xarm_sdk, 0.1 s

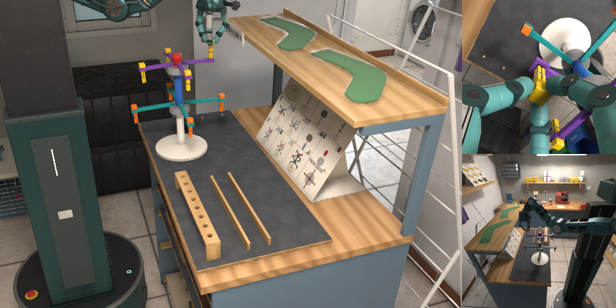R -198 -534 387, 1 3 -100, -8 100 3, 16, tips 0 -15 152, 14 8 153, -16 9 152. Base. Camera -1609 -92 834, 81 -29 -51, -34 -94 1
arm.set_servo_cartesian([-198.2, -533.8, 386.8, 178.5, 0.6, -175.5])
arm.set_gripper_position(94)
arm.move_thumb(0.0, -14.9, 152.2)
arm.move_index(14.2, 8.2, 152.6)
arm.move_middle(-15.6, 9.0, 152.3)
base.move(0.0, 0.0, 0.0)

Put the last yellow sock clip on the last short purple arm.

arm.set_servo_cartesian([-198.1, -533.7, 381.6, 178.5, 0.6, -175.5])
arm.set_gripper_position(8)
arm.move_thumb(0.0, -12.7, 151.2)
arm.move_index(2.3, 5.3, 147.6)
arm.move_middle(-4.5, 6.9, 147.7)
base.move(0.1, 0.0, 0.0)
